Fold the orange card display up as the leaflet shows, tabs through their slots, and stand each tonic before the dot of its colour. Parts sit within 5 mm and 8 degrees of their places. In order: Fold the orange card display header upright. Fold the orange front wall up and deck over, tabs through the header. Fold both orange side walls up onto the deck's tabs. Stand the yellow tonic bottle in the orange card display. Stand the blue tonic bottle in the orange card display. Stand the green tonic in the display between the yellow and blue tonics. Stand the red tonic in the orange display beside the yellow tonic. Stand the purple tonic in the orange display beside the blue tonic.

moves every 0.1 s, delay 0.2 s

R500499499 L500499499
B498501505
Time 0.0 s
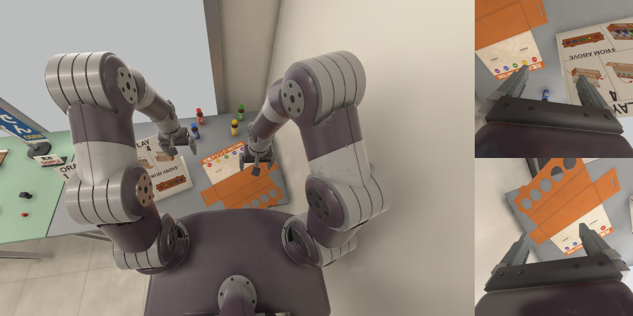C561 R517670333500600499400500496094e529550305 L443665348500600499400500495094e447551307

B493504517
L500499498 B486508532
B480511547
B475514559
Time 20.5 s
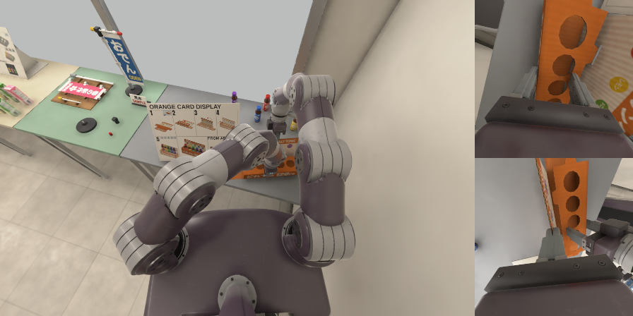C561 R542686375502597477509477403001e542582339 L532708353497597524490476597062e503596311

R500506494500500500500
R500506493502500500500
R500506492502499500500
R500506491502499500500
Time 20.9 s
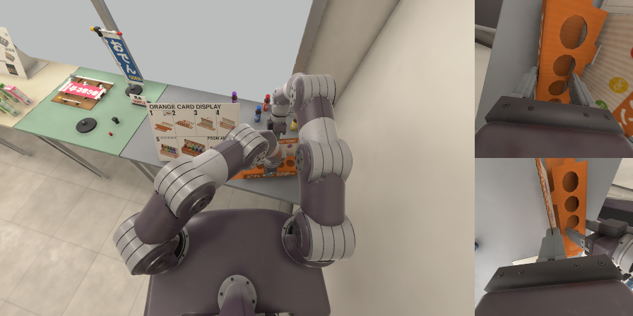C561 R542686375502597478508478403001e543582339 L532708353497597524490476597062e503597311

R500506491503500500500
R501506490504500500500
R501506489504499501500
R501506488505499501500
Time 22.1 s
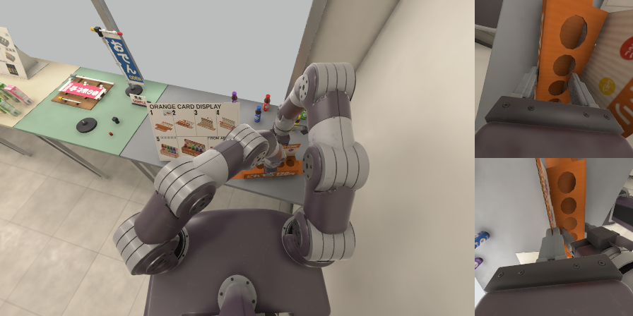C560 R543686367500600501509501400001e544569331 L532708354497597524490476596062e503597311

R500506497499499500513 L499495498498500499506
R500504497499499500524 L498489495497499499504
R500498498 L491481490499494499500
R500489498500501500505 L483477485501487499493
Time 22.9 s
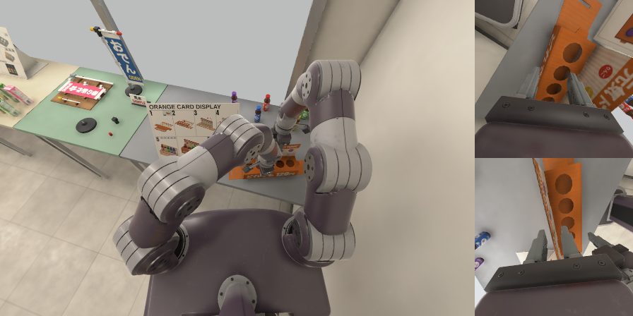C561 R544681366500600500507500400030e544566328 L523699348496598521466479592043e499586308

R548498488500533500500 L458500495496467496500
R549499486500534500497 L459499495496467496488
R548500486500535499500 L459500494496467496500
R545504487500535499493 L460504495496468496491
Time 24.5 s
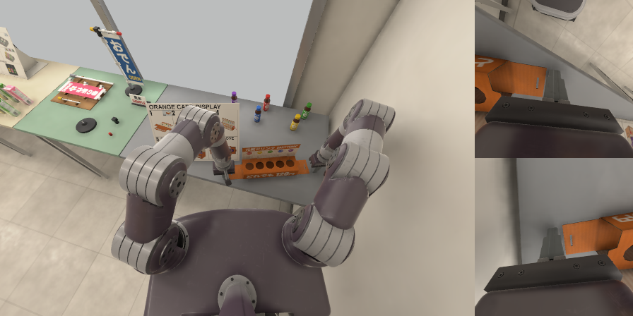C561 R594718353499600500400499491000e581595330 L483717344500600500400500491000e474593323

L499500499
R498503500 L500504500
R497506499500501500500 L500507501
R496507499 L501508501
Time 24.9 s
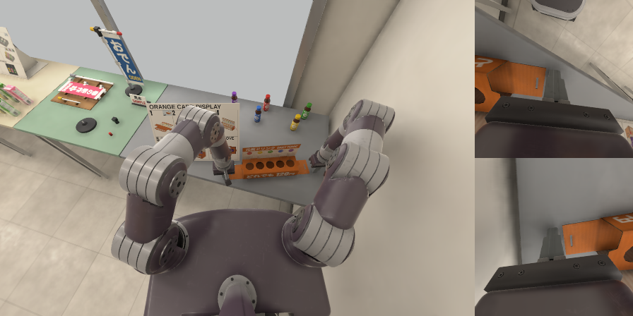C561 R594718354500600500400500490000e581595331 L483717344500600500400500491000e475594323

R495506499 L502507500
R494504498 L504503499
R493501498 L506501499
R493500498 L505500499
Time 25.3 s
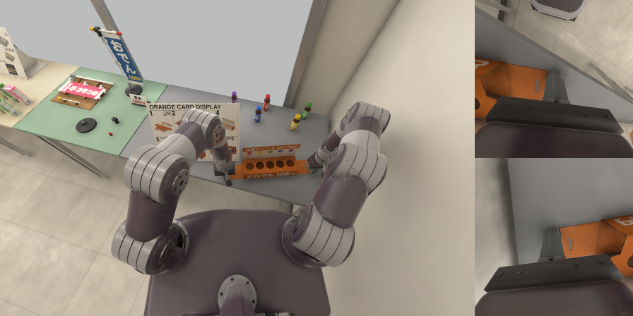C561 R593721354500600500400500491000e581598332 L484720345500600500400500491000e475597324

R496499499500500500500 L502499500
R497497499 L501497500
R497494499 L502494500
R496491498 L502491499
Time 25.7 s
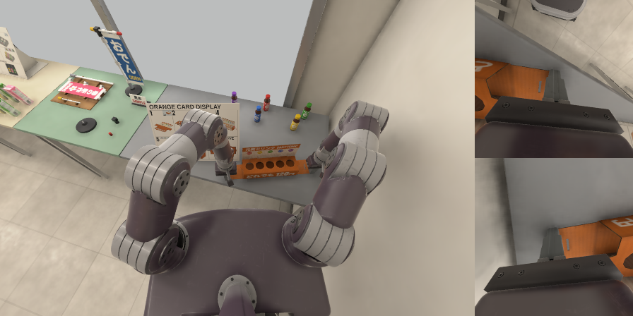C561 R592720354501600500400501491000e580597332 L485720345500600500400500491000e476597323

R495489497 L502488499
R494487497 L504486500
R493485498 L505485500
R491485498 L506484500
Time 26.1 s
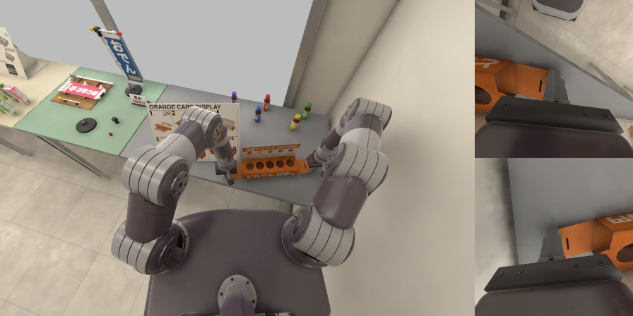C561 R591717354501600501400501491000e579594331 L485716345500600500400500491000e476594323

R491487498 L507485500
R498493498 L501492500
R506500499 L493500499
R512504500 L487505498
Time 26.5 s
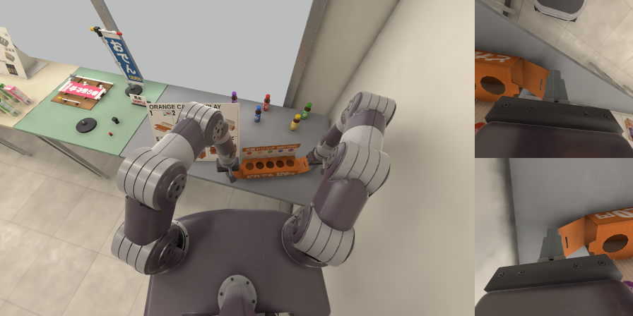C561 R589711354501600500400501491000e577589331 L488711345500600500400500491000e477589321

R512505500 L485506498
R508503500 L490504498
hold
hold
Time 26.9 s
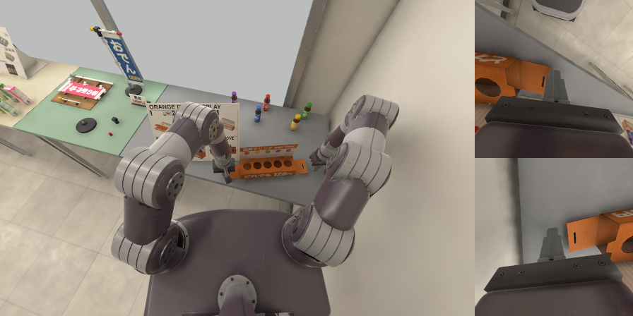C561 R594713354500600500400500491000e581591330 L483713344500600500400500491000e474590322

hold
hold
R499499499
R499498498
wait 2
R499499499
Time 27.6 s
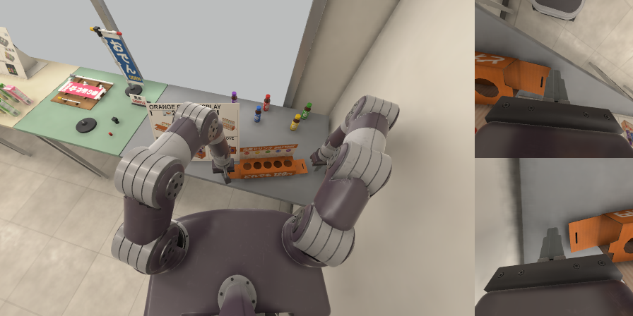C561 R594713353500600500400500491000e581591330 L483713344500600500400500491000e474590322

hold
L498499499
L494499499
R498500499 L490500500
R491505499 L493506500
R486511499 L498512499
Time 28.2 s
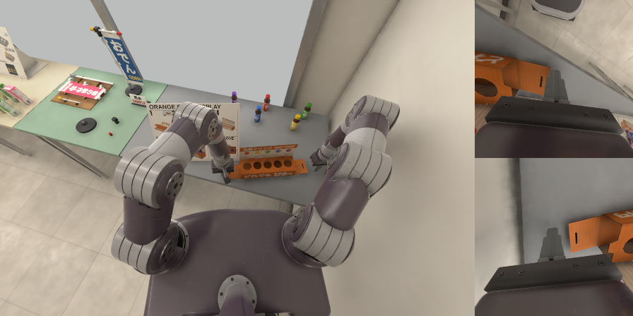C561 R594713353500600500400500491000e580591330 L481713344500600500400500491000e472590323

R488516499 L501517499
R493518499 L502518499
R494512499 L505511500
R493503499 L506503500
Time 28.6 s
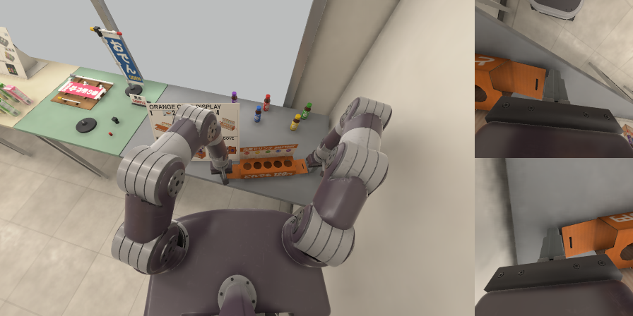C561 R590718353500600500400500491000e579595332 L481718345500600500400500491000e473594324

R500499499 L499502498500500500510
L499501500500500500505
hold
hold
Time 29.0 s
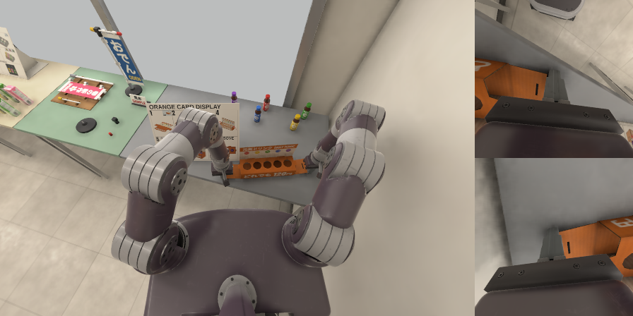C561 R589721353500600500400500491000e579597332 L481720345500600500400500491009e474596325

hold
R500498499 L500498500
R500497499 L501497501
R497497498 L503498500
R494498498 L505498500
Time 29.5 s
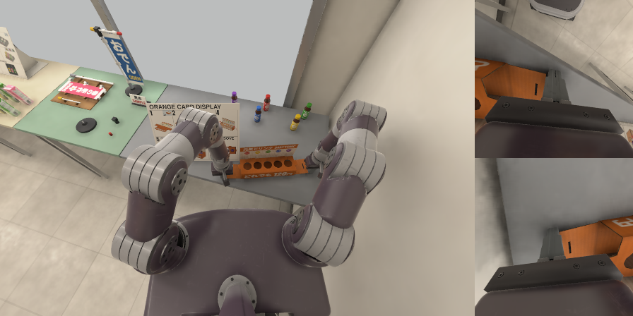C561 R589721353500600500400500491000e579597332 L481720345500600500400500491000e474596324

R495497499 L504496499
R496494499 L502494500
R495491498 L503491500
R494489498 L504489500
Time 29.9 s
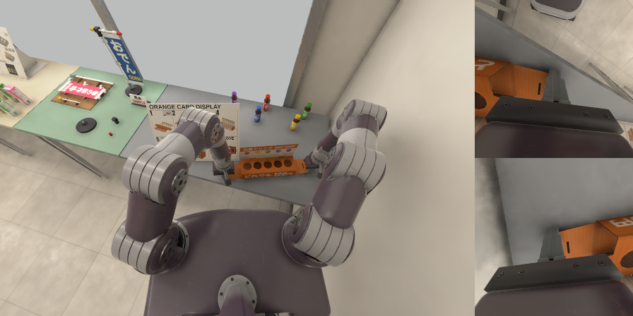C561 R589720353500600500400500491000e578596332 L483719345500600500400500491000e475596324

R493487498 L505486500
R491486498 L507485500
R489485497 L509485500
R487485497 L511485500
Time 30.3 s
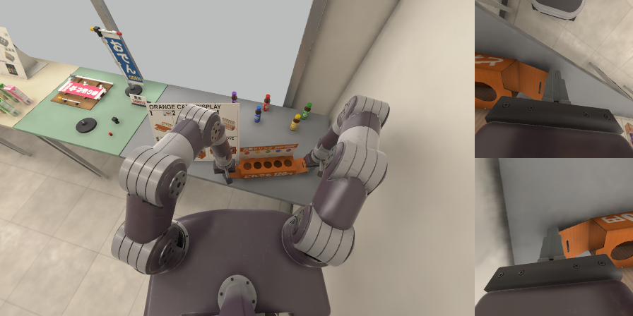C561 R587715353501600500400501491000e577592332 L484715345500600500400500491000e475592323

R485487498 L513487500
R484489498 L514490500
R484492498 L514493500
R484495499 L514495501
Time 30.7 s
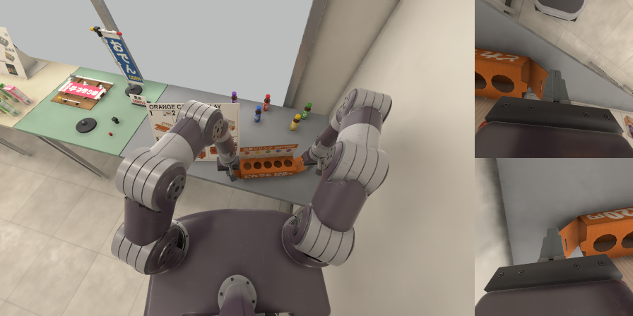C561 R582709352501600500400501491000e572585331 L490708346500600500400500491000e478587320

R484497498 L514497500
R485498498 L514499499
R487499498 L512500500
R489500498 L509500500
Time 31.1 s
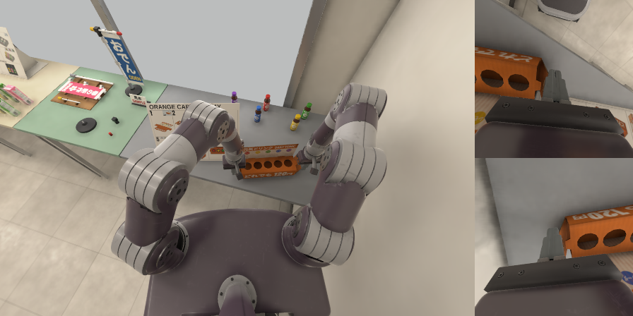C561 R575707352501600500400501491000e567583331 L496706346500600500400500491000e482587319

R491500498 L506499499
R494499499 L504499499
R496499499 L503499500501500499500
R496499499500500501500
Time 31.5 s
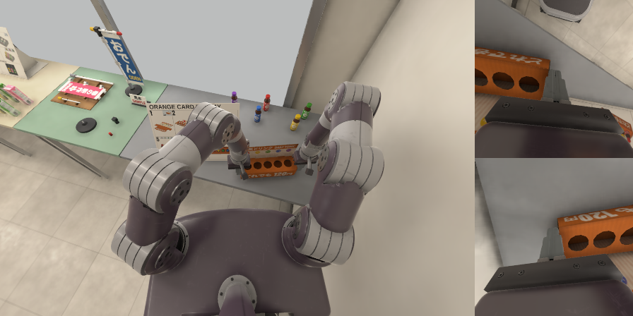C561 R572707352501600500400501491000e565583332 L499707346499600500400499491000e484587318

hold
hold
R503496498 L496496501
R509491499499500501520 L490492500501500499516
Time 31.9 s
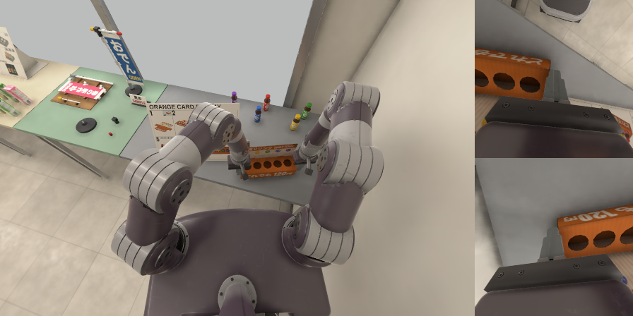C561 R571707352501600500400501491000e565583332 L499707346499600500400499491000e484587318

R513479501 L484480497500500499500
R512469502500499500510 L482468497500501499514
R508468504500496500500 L480459498502501500500
R504472506500493500500 L478455498503501501507
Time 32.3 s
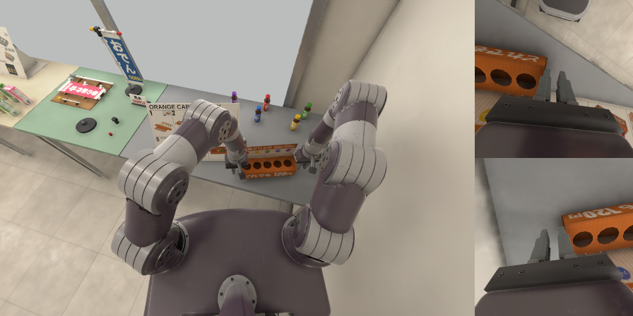C561 R575703352500600500400500491020e567580330 L496703346500600500400500491016e481583317

R502475508500491500500 L477452499504502501500
R502478509500492500500 L476450500505502500508
R501486505500495499500 L475450500506502500500
R500495501500498499503 L475450500506502501507
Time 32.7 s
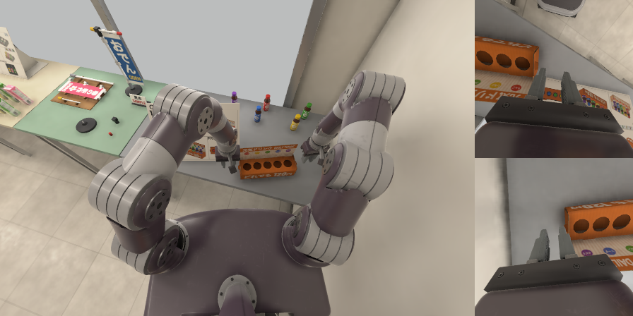C561 R578691355500600500402500482022e567571326 L488684346500600505400501493032e473567310

L475449499505503501500
L475449500505503501507
L475450500506502501500
L477453499506502501500
